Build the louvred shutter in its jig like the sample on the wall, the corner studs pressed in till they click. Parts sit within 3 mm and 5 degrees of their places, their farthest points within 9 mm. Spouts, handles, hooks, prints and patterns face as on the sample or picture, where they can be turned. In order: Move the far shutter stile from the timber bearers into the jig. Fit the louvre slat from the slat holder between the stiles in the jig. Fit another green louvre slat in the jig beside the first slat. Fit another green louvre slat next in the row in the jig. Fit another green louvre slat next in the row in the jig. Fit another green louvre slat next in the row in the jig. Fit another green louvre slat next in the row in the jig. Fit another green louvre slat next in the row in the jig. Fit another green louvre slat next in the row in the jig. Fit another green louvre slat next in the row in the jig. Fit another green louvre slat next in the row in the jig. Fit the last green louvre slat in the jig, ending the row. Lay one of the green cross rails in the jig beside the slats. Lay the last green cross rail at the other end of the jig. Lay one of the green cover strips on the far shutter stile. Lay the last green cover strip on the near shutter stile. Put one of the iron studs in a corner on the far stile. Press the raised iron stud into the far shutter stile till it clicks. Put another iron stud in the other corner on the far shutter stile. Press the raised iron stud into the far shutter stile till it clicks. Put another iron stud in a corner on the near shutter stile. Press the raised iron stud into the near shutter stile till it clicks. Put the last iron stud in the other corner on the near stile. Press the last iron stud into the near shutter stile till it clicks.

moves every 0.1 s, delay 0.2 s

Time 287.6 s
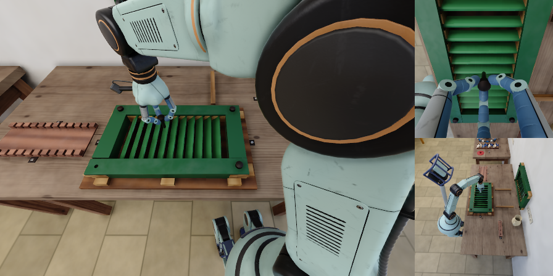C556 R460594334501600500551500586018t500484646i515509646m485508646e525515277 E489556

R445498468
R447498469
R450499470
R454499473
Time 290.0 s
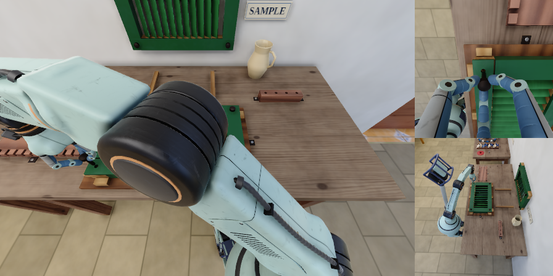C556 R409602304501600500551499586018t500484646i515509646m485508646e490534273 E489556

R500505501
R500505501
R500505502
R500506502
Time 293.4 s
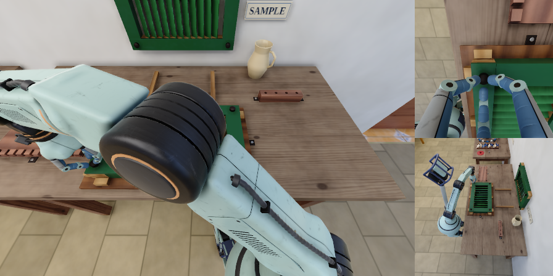C556 R409608305501600500551500586016t500485646i514508646m486508647e489535274 E489556

Rt500504500i496497500m504498500
Rt500505500i496497500m504497500
Ri495498500m504497500
Rt500505500i495498500m505497500
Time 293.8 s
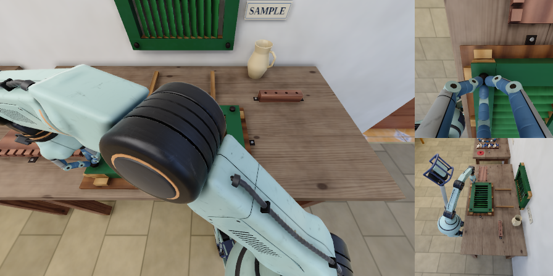C556 R409608305501600500551500586005t500490646i509505647m490506647e489535274 E489556

Rt500501499i499499499m502499499
R500501500t500505498i494496497m506497497
R500503500
R500505500m506497497
R500509500
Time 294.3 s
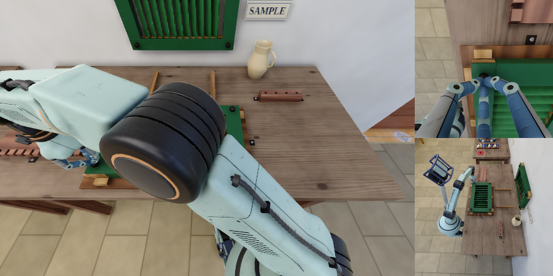C556 R409608305501600500551500586000t500492647i507504647m493504647e489535274 E489556

R500514500
R500515500
R500515500
R499518500t500507497i491496496m509496496
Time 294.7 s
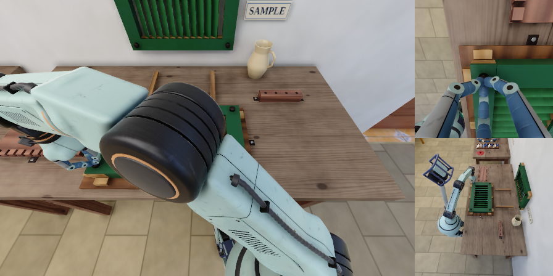C556 R409610305500600500551500586000t500493647i507504647m493504647e489535274 E489556

R499520500
hold
hold
R499518500499500498500
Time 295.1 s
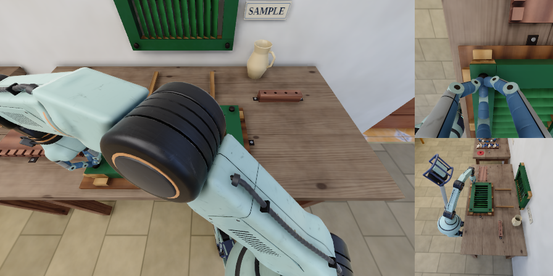C556 R408611305499600501551500586000t500493647i507503647m493503646e488535275 E489556

R499516500
R499512500
R499508500
R499506500i491496495
R499505500
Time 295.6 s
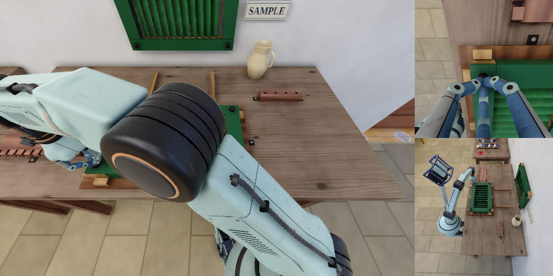C556 R408610305500600500551500586000t500493647i507503647m493503647e489535275 E489556

hold
hold
R500501500t500503498i495497497m505497497
R500495500t500488500i509505500m491505500
R500483500t500476500i524514500m476514500
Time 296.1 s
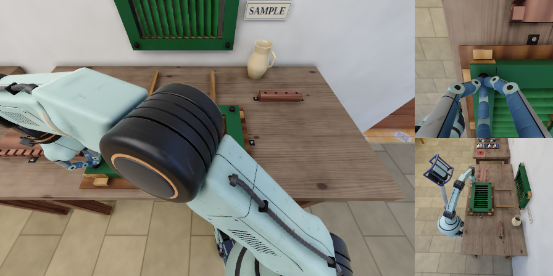C556 R409610305501600500551500586000t500493647i507504647m493504647e489535274 E489556

R500472500t500467500i529517500m471517500
R500464500m478513500
R499459500
R500461499
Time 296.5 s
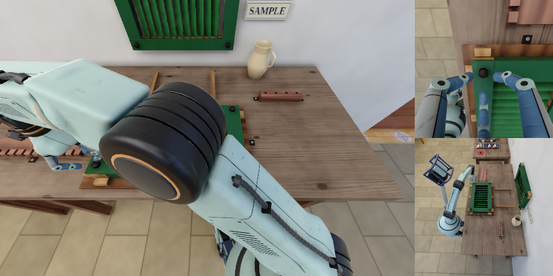C556 R409601305501600500551500586051t500466647i529517647m471517647e489534274 E489556

R500466499
R500474500
R500480501
R500486500
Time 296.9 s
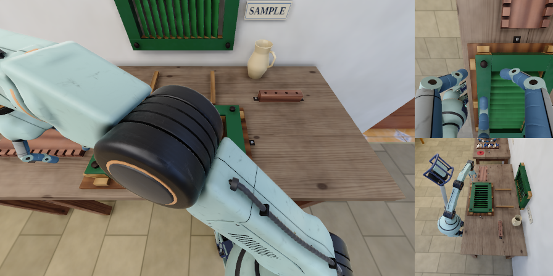C556 R409585305501600500551500586067t500458647i536521647m464521647e488535273 E489556

R500492500
R500497500
R500499500
hold
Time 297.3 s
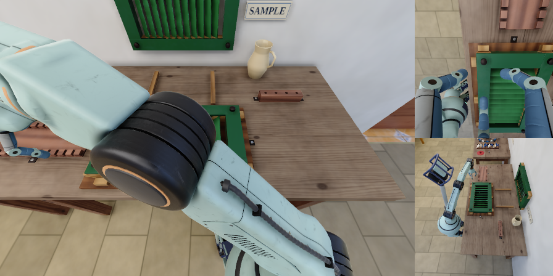C556 R409580305501600500551500586068t500458647i536521647m464521647e487537273 E489556

hold
hold
hold
hold
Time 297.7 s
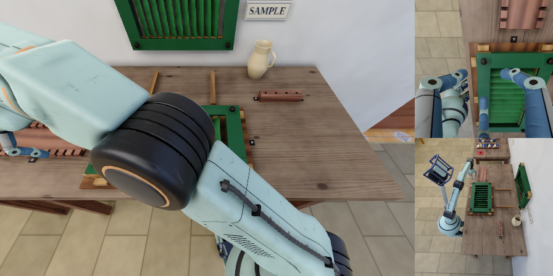C556 R409579305501600500551500586068t500458647i536521647m464521647e486537273 E489556

hold
hold
hold
hold
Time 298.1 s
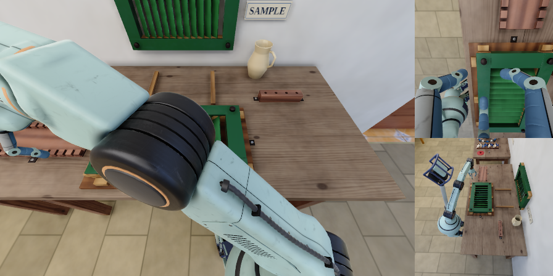C556 R409580305501600500551500586068t500458647i536521647m464521647e486537273 E489556

done
